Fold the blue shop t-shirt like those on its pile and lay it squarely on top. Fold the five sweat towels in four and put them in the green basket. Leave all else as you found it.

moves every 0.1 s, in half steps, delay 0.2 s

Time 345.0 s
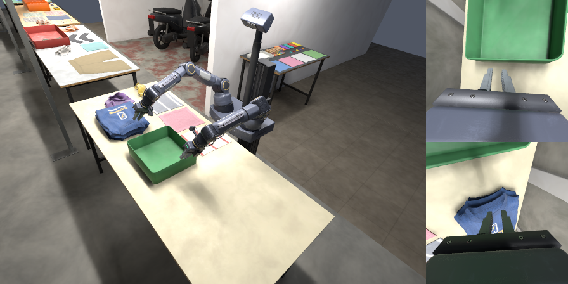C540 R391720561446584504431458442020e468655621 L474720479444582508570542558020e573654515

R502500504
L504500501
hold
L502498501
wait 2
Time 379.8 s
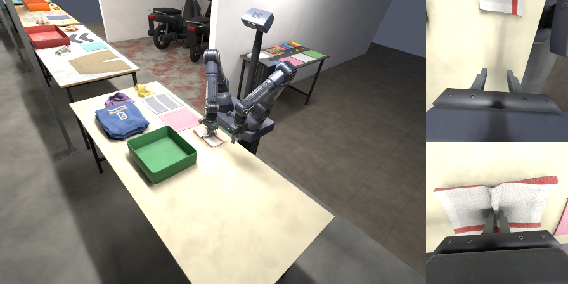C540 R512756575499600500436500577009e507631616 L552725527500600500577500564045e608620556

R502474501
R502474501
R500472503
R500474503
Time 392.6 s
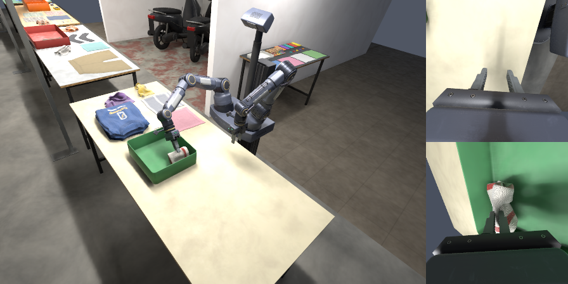C540 R464738509539577450449564558008e470670608 L552725527500600500577500564045e608620557

R488524518501500496500
R490520518
R488518518
R488518518
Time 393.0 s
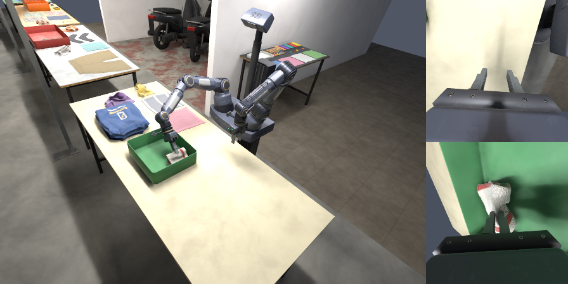C540 R462744512541576450450564558008e467673609 L552725527500600500577500564045e608620557

R488518518
R488516518
R488514518502502501500
R488512518
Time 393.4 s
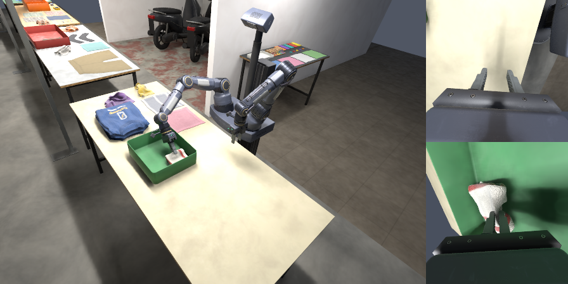C540 R459748515541576450451565558008e465675611 L552725527500600500576500564045e608620557

R488510518503500503500
R489510517
hold
hold
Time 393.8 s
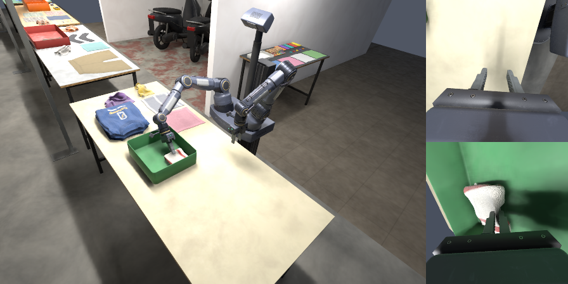C540 R456751518540577451451564559008e464676613 L552725527500600500576500564045e608620557

hold
R498500506500502500500e495504506
R494502508500506500500e492502509
R492502509500508500500
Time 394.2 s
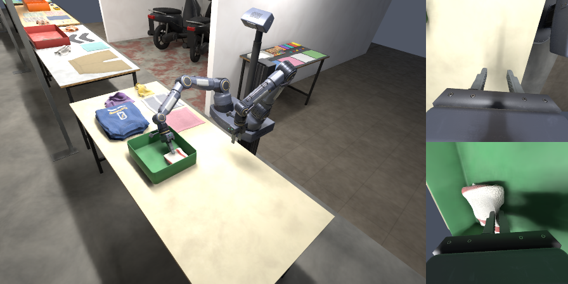C540 R455752520540578451450563559008e463676613 L552725527500600500576500564045e608620557

R492502509500508500500
R492502509500508500500
R492502509502508501500
R492502509502508501500
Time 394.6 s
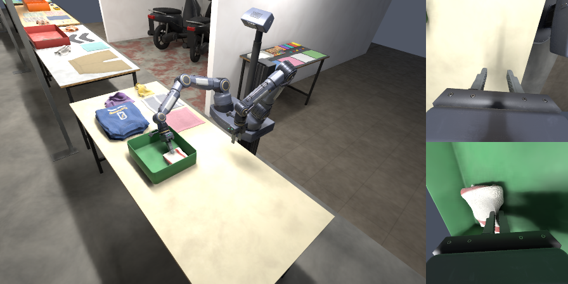C540 R453752521538577449453563562008e462675616 L552725527500600500576500564045e608620556

R494500508500506500500
hold
R500500503
hold
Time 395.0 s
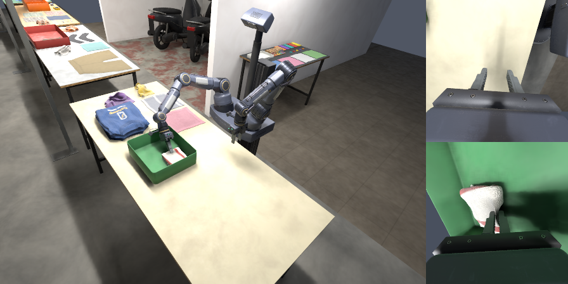C540 R452753522535578447456563564008e461674618 L552725527500600500576500564045e608620556

hold
R501498498500502500510
R504494495500502500517
R507492495
R507492495502500501512
R505492497
